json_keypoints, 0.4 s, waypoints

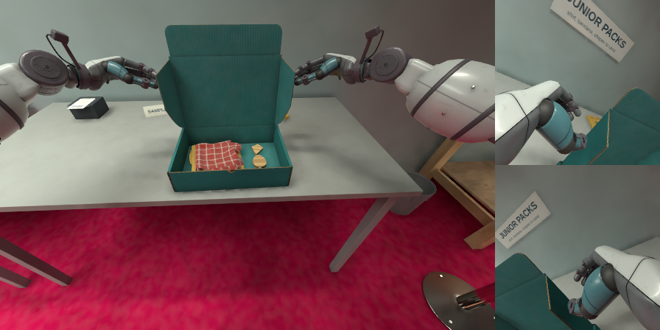R 909 -243 275, 20 89 -42, 98 -21 2, 41, tips 21 27 153, 30 89 155, 5 89 155. L 923 243 275, 15 -90 -42, -99 -15 -4, 41, tips 21 -27 153, 30 -89 154, 6 -89 155. Base. Head -5 42. Camera 247 -7 492, 74 -7 -67, -9 -100 0
{"right": {"points": [885.6, -349.1, 325.1, 879.6, -236.4, 274.1, 939.1, -249.1, 275.4], "thumb": [20.9, 27.4, 153.1], "index": [29.8, 88.6, 154.8], "middle": [5.4, 88.7, 154.8]}, "left": {"points": [904.9, 350.2, 325.1, 892.8, 238.2, 273.6, 953.2, 247.3, 275.9], "thumb": [21.4, -27.4, 153.4], "index": [29.8, -88.6, 154.5], "middle": [5.6, -89.2, 154.6]}, "base": [0.0, 0.0, 0.000], "head": [-0.089, 0.734]}

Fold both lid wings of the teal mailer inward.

{"right": {"points": [887.6, -326.7, 324.9, 881.7, -214.1, 273.9, 941.2, -226.8, 275.2], "thumb": [21.1, 27.3, 153.1], "index": [29.7, 88.7, 154.8], "middle": [5.5, 87.9, 154.7]}, "left": {"points": [904.3, 327.2, 324.6, 891.9, 215.3, 273.1, 952.7, 224.4, 275.3], "thumb": [21.5, -27.3, 153.4], "index": [29.8, -88.7, 154.4], "middle": [5.6, -89.2, 154.5]}, "base": [0.1, 0.1, 0.000], "head": [-0.090, 0.732]}
